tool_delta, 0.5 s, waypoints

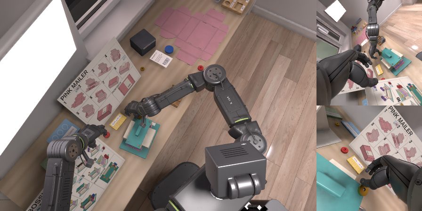R -103 1063 388, 0 100 -1, -92 1 39, 22, tips 19 24 104, 20 58 105, 4 59 106, -8 34 52, -18 34 47. L -211 854 211, 0 100 0, -49 0 -87, 40, tips 12 -13 104, 20 -66 105, 6 -66 105, -8 -34 55, -18 -33 50. Base. Camera 1178, 2 92 38, 100 -2 0

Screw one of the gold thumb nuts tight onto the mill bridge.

R497499501500499500502t488497500i500499500m500500500r500500500l500500500 L500499500500500500499t500501500i500500500m500500500r500500500l500500500 B500500500
